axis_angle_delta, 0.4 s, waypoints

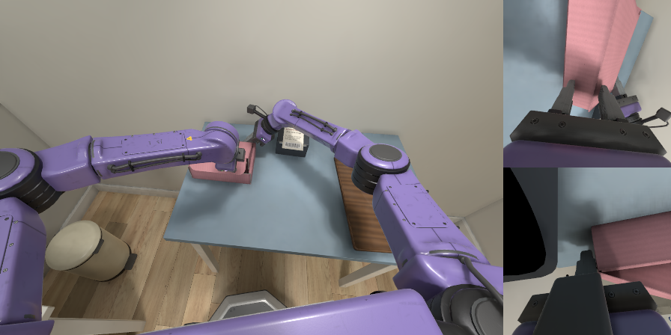R 686 -67 40, 17 62 -77, -96 27 0, 0. L 542 -9 123, 47 -12 -88, 84 -23 48, 45. Base. Head -8 53. Camera 123 -10 635, 60 -8 -80, -14 -99 0

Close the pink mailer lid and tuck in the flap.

right position: 0.0 0.0 0.0; rotation: 0.20 0.58 -0.79 0.1; gripper: 0.0
left position: 2.4 -0.6 -0.1; rotation: 0.25 0.97 0.00 9.5; gripper: 4.5
base: 0.0 0.0 0.0
